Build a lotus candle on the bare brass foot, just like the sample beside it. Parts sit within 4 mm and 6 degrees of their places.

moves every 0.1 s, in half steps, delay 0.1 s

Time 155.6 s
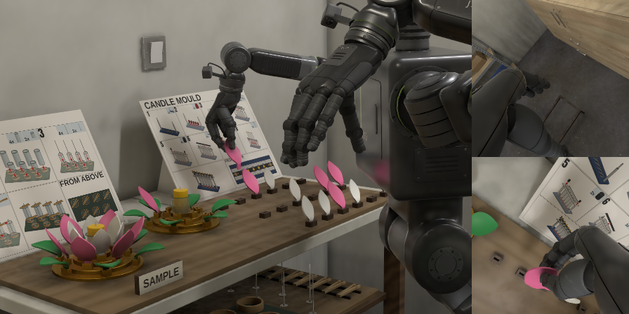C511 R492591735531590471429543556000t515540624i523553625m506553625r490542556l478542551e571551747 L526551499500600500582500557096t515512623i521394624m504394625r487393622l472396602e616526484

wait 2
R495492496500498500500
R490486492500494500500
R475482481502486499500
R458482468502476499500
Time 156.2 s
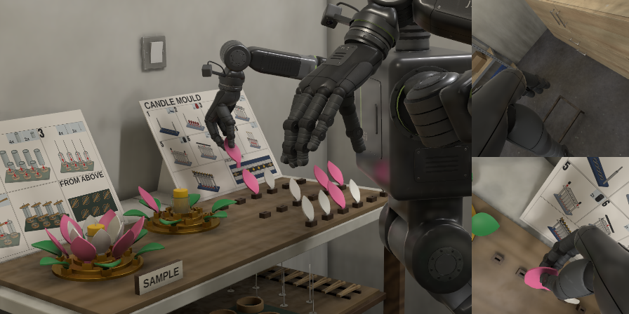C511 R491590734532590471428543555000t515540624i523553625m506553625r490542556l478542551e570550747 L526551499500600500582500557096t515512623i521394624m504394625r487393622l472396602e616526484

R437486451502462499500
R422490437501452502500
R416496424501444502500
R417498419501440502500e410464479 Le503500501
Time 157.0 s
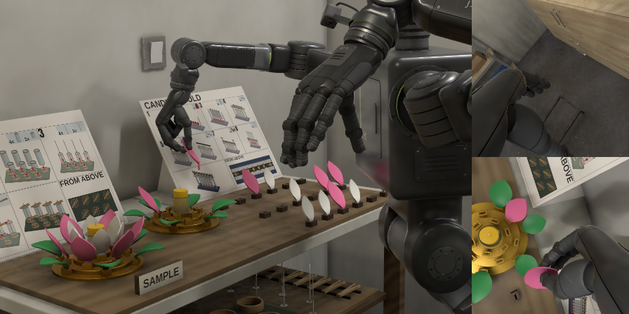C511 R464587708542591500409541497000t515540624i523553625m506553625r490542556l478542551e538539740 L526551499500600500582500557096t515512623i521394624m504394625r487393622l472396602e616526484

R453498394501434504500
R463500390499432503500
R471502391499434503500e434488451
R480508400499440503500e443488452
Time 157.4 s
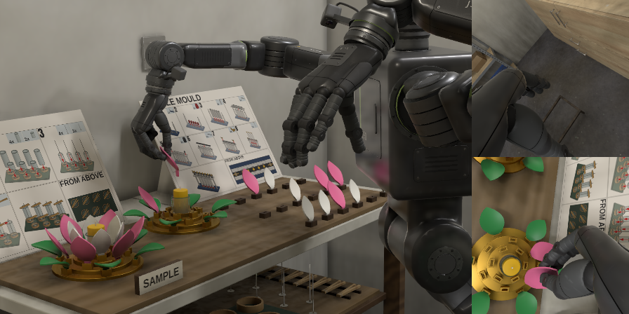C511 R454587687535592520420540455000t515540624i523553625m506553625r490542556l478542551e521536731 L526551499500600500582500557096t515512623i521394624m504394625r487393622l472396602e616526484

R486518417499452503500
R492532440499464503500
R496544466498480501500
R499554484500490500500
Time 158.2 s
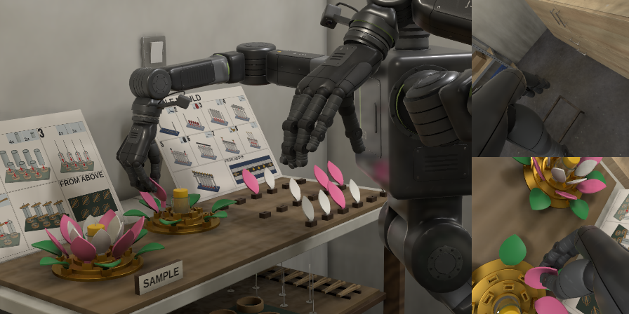C511 R450601668523592532443539428000t515540624i523553625m506553625r490542556l478542551e509539721 L526551499500600500582500557096t515512623i521394624m504394625r487393622l472396602e616526484

R500512500498500501500
R500504500
Rm500494497r500501500
hold
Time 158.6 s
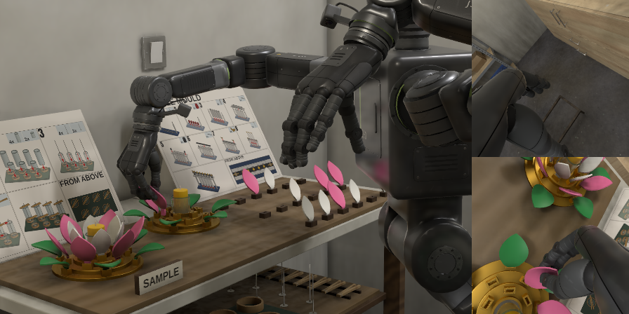C511 R450604668522592532443539427000t515540624i523553625m506553625r490542556l478542551e510541722 L526551499500600500582500557096t515512623i521394624m504394625r487393622l472396602e616526484

hold
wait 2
R501498502
hold
hold
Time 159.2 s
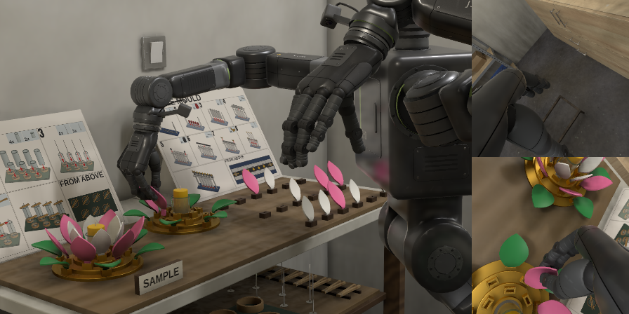C511 R450604668522592532443539427000t515540624i523553625m507553625r490543556l478542551e510541722 L526551499500600500582500557096t515512623i521394624m504394625r487393622l472396602e616526484

hold
R498504501
R497508499501498497500
R497510499
R498508501
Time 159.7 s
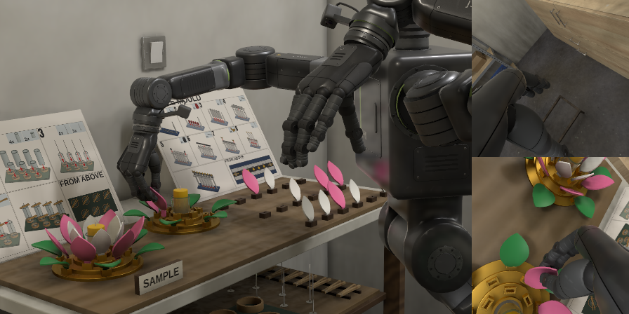C511 R450605668523592532444539427000t515540624i523553625m507553625r490543556l478542551e509541721 L526551499500600500582500557096t515512623i521394624m504394625r487393622l472396602e616526484

R499506503
R502504503
R501504502
R500506500
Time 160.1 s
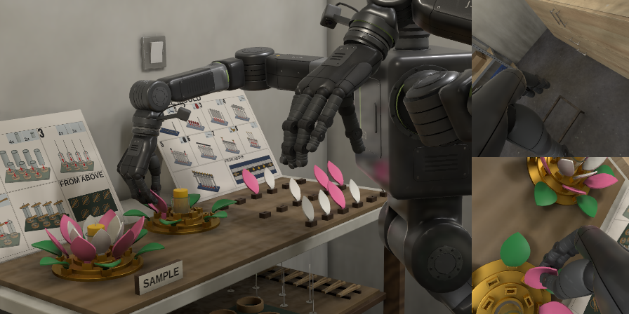C511 R450607668523592532444539427000t515540624i523553625m507553625r490543556l478542551e509542721 L526551499500600500582500557096t515512623i521394624m504394625r487393622l472396602e616526484

hold
R498502501
hold
hold
hold
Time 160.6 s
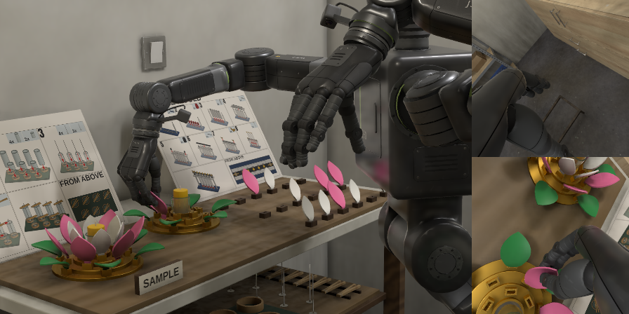C511 R450608668523592532444539427000t515540624i523553625m507553625r490543556l478542551e509542721 L526551499500600500582500557096t515512623i521394624m504394625r487393622l472396602e616526484

R500502500e500496500
R500504500i500496499e499492498
R500506500e500500500
R500506500t501507498i499497499m499495498e500502500
Rt500502499i499499499m500498499
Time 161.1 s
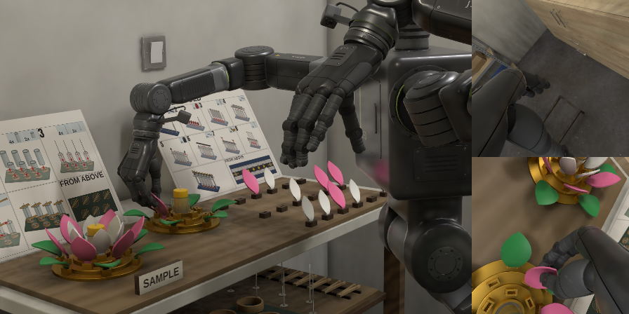C511 R450608668523592532444539427000t515540624i524554625m507553625r490543556l478542551e509542721 L526551499500600500582500557096t515512623i521394624m504394625r487393622l472396602e616526484

Rt500499500i499500500m500501500
R498500501t500499500i500501500m500502500
Rt500499500i500502500m500502500
Rt500498500i500503500m500503500
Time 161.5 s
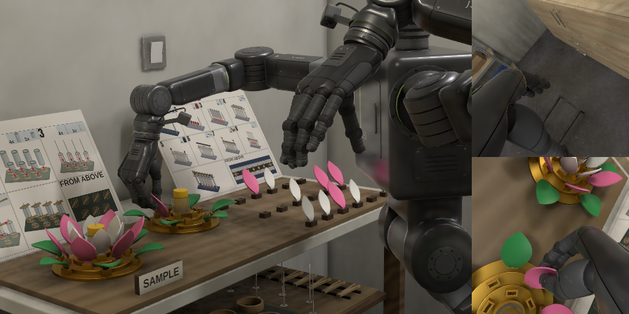C511 R450609668523592532444539427001t515538624i523555625m507554625r490543556l478542551e509542721 L526551499500600500582500557096t515512623i521394624m504394625r487393622l472396602e616526484

Rt500494500i500506500m500507500r500499501l500499501
Rt500495500r500498504
Rl501498505
Rr500499507l501499504
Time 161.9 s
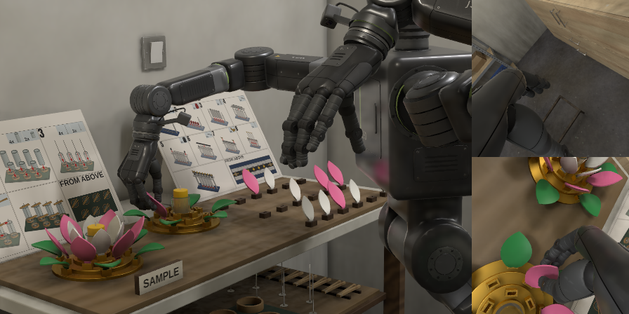C511 R450609668523592532444539427012t515533624i523560625m506560625r490542558l478541552e509542721 L526551499500600500582500557096t515512623i521394624m504394625r487393622l472396602e616526484

Ri500501500
R499496498r500500504l500500502
R498492497r500500502
R497482495l500500502
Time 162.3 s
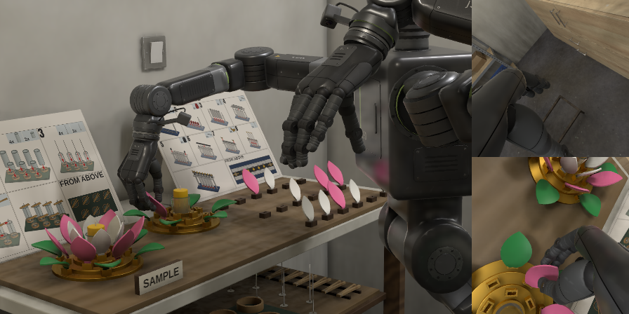C511 R450609668523592532444539427014t515532624i523562625m506562625r490540564l479540556e509542721 L526551499500600500582500557096t515512623i521394624m504394625r487393622l472396602e616526484

R494476495r500500501
R492466491l500500502
R493462493500502500500
R500462507500510500500
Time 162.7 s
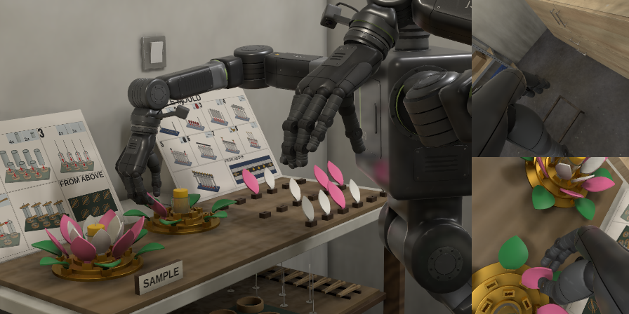C511 R449604667523592532444539427014t515532624i523562625m506562625r490540566l478540558e508541720 L526551499500600500582500557096t515512623i521394624m504394625r487393622l472396602e616526484

R511468526500520500500
R525478553500530500500
R537488574502540499500
R546494592501548497500e571500558
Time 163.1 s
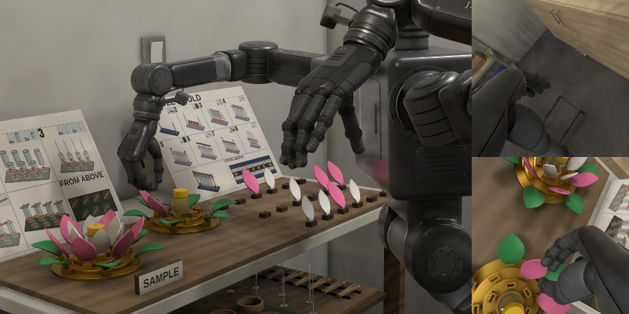C511 R452598671527592529435539435014t515532624i523562625m506562625r490540566l478540559e512538724 L526551499500600500582500557096t515512623i521394624m504394625r487393622l472396602e616526484

R552498600501552497500e582500560
R553500602501552497500
R553500602501552497500
R553500602501552497500
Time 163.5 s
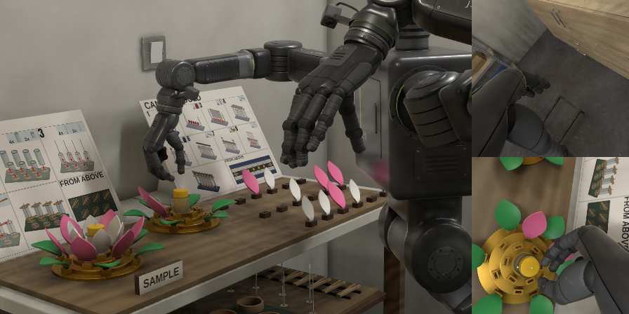C511 R462597690536592518417540461014t515532624i523562625m506562625r490540566l478540559e528539736 L526551499500600500582500557096t515512623i521394624m504394625r487393622l472396602e616526484

R553500602501552497500
R553500602501552497500
R552498600501552497500
R553498602499552496500
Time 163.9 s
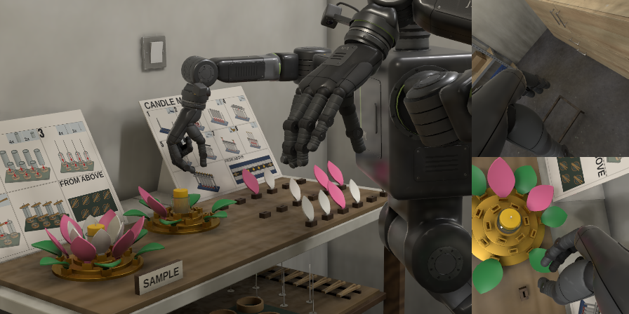C511 R474597711541591502409541494014t515532624i523562625m506562625r490540566l478540559e547544744 L526551499500600500582500557096t515512623i521394624m504394625r487393622l472396602e616526484

R553500602499552496500
R553500602501552497500
R554500599501552497500e566524501
R551504591499548496500e558524499
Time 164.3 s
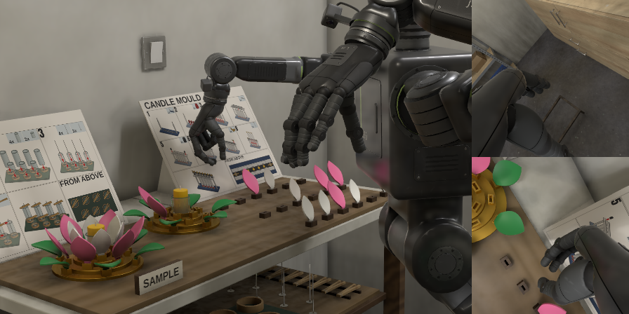C511 R485597732540590486414543528014t515532624i523562625m506562625r490540566l478540559e564548747 L526551499500600500582500557096t515512623i521394624m504394625r487393622l472396602e616526484

R548510584501542497500
R538516562501532497500
R530524540501524497500
R519526516502514499500
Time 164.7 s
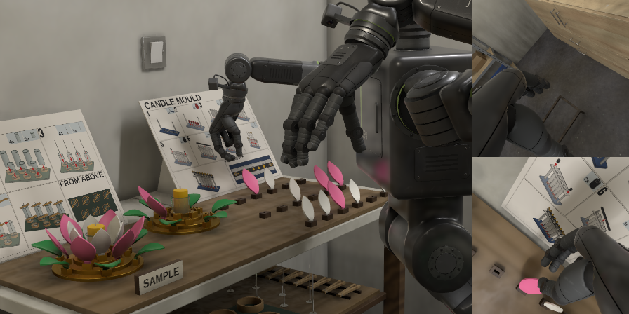C511 R496599748536590473427545552014t515532624i523562625m506562625r490540566l478540559e574552746 L526551499500600500582500557096t515512623i521394624m504394625r487393622l472396602e616526484

R514524503
R505514497500500500500
hold
R498500497
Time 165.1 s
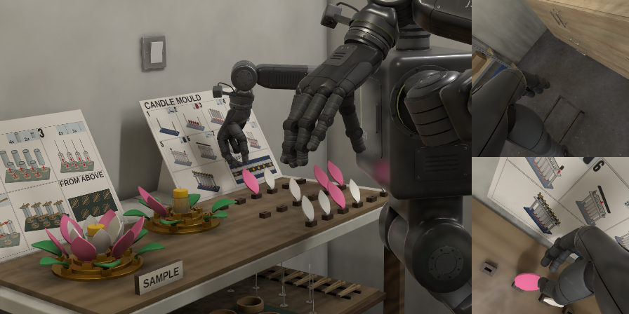C511 R499604750534589472431545557014t515532624i523562625m506562625r490540566l478540559e577553746 L526551499500600500582500557096t515512623i521394624m504394625r487393622l472396602e616526484

R498498497
hold
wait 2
R496498498
hold
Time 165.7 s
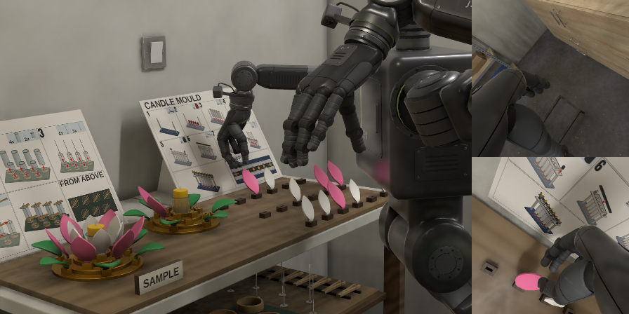C511 R499604750535589471431545557014t515532624i523562625m506562625r490540566l478540559e577553746 L526551499500600500582500557096t515512623i521394624m504394625r487393622l472396602e616526484

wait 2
R501502497
R504508495501500502500
R506516491
R508520490501500502500
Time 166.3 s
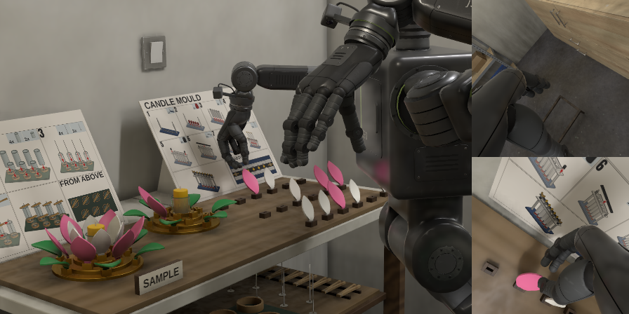C511 R499605750534590472431544557014t515532624i523562625m506562625r490540566l478540559e578553746 L526551499500600500582500557096t515512623i521394624m504394625r487393622l472396602e616526484

R509524489
R510526490
R509526492
R504520492
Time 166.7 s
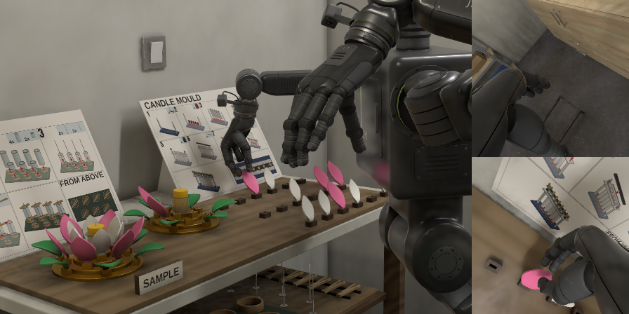C511 R501610748534590472430544557014t515532624i523562625m506562625r490540566l478540559e581553745 L526551499500600500582500557096t515512623i521394624m504394625r487393622l472396602e616526484

R501510494
hold
hold
Rt500502500i500497500m500497500
Rt500504500i500495500m500495500
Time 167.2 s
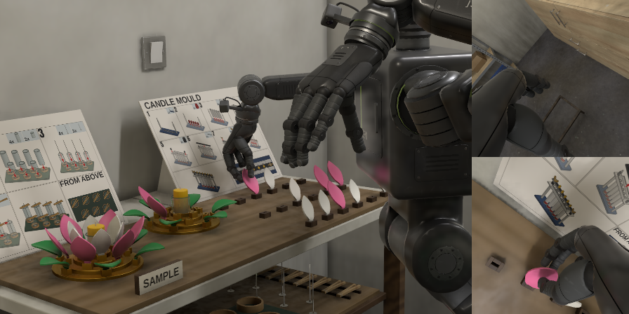C511 R502613747533590472430544557014t515532624i523562625m506562625r490540566l478540559e582553745 L526551499500600500582500557096t515512623i521394624m504394625r487393622l472396602e616526484

Rt500504500i500495500m500495500
Rt500504500i500495500m500495500
Rt500504500i500495500m500495500
Rt500504500i500495500m500495500
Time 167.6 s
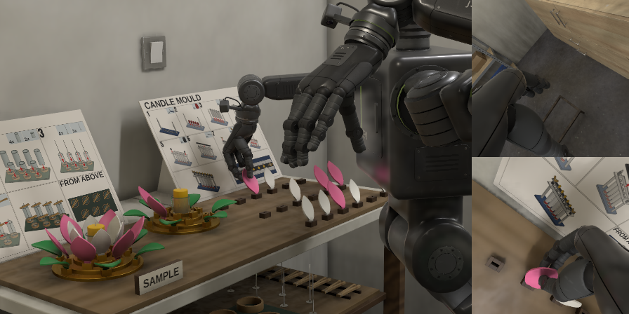C511 R502613747533590472430544557004t515537624i523556626m506556625r490540566l478540559e582553745 L526551499500600500582500557096t515512623i521394624m504394625r487393622l472396602e616526484

Rt500502500i500496500m500496500
R499496498t500504499i500498499m500499499
R499492498t501509497i499497498m499497498r500500497l501500498
R499486498t501512496i499496498m499496497
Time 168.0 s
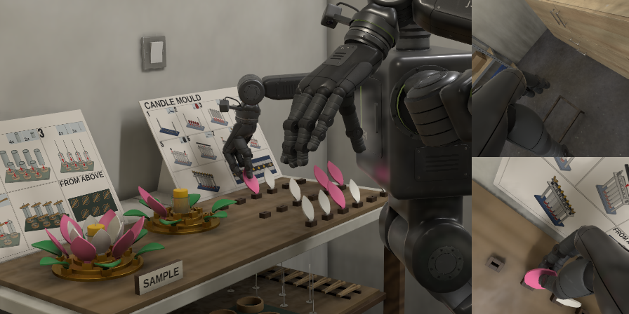C511 R502612747533590472430544557000t515537625i524552626m507553626r490540566l478540559e582553745 L526551499500600500582500557096t515512623i521394624m504394625r487393622l472396602e616526484

R497478499t501511496r500500497l501501497
R497466499t501511496i498494498m500494497r500500497e502508499
R497454499r500500497l500500498
R497442499i498493497r500500497l500500498
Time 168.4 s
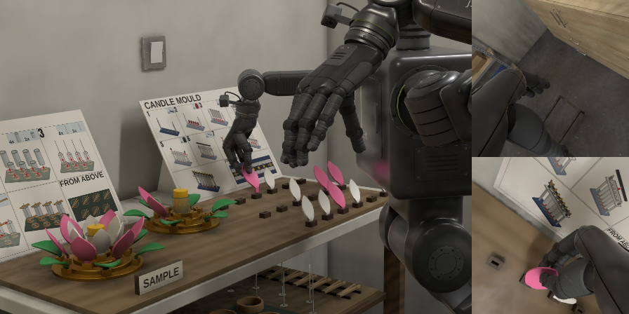C511 R502608747533590472430544557000t516540624i524553626m506553625r490541562l479540556e582554745 L526551499500600500582500557096t515512623i521394624m504394625r487393622l472396602e616526484

R499434498
R499438498i499494498m499495498r500501497l500501498
R499450498
R497472499
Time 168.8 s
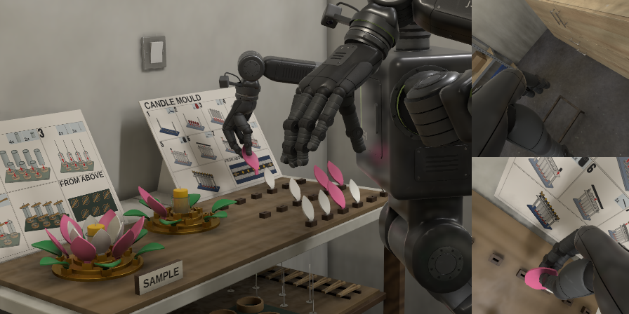C511 R502596747533590472430543557000t515539624i523553625m507552625r490541559l479541554e581553745 L526551499500600500582500557096t515512623i521394624m504394625r487393622l472396602e616526484

R497488499r499501498l500501498
hold
hold
R496492498
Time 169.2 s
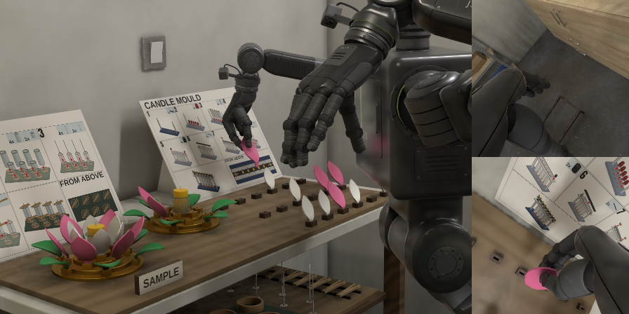C511 R502593747533590472430544557000t515539624i524553626m506552625r490542556l478542551e580553746 L526551499500600500582500557096t515512623i521394624m504394625r487393622l472396602e616526484

R492484496500502500500
R477478491501504502500
R461476486501508502500
R436480478500512500500
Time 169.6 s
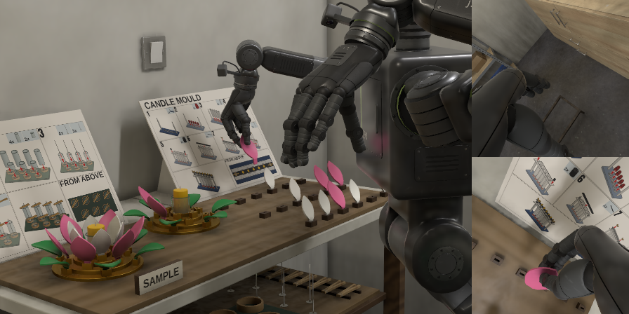C511 R501590747532590472431543558000t515539624i523553626m506552625r490542556l478542551e578552746 L526551499500600500582500557096t515512623i521394624m504394625r487393622l472396602e616526484

R419486471500516500500
R408492462501520502500
R404496452502522503500
R406498441502524503500
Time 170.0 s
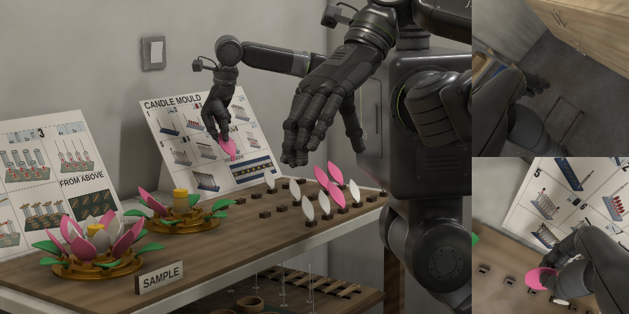C511 R486587741529590469437543565000t515539624i523553626m506552625r490542556l478542551e564548747 L526551499500600500582500557096t515512623i521394624m504394625r487393622l472396602e616526484

R413498434502524503500
R423498424502524503500e420478480
R432498416502526503500e425476476
R446502411502524503500e434478475
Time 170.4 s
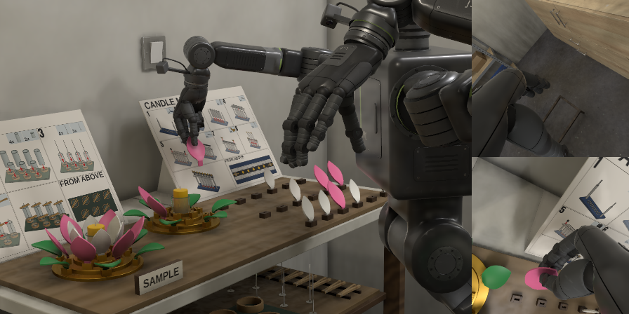C511 R467587728521591465448541575000t515539624i523553626m506552625r490542556l478542551e546543744 L526551499500600500582500557096t515512623i521394624m504394625r487393622l472396602e616526484

R456508411501524504500e439486474
R468518425499520503500e451492478
R479530444501514502500
R488542465
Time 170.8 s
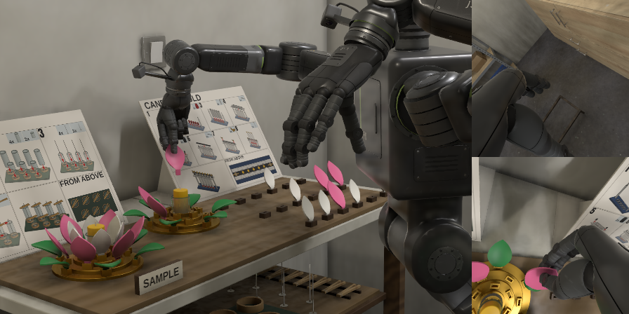C511 R458589710513592464461539583000t515539624i523553626m506552625r490542556l478542551e534540739 L526551499500600500582500557096t515512623i521394624m504394625r487393622l472396602e616526484

R493552483500504500500
R498550497
R500544500
R500534500
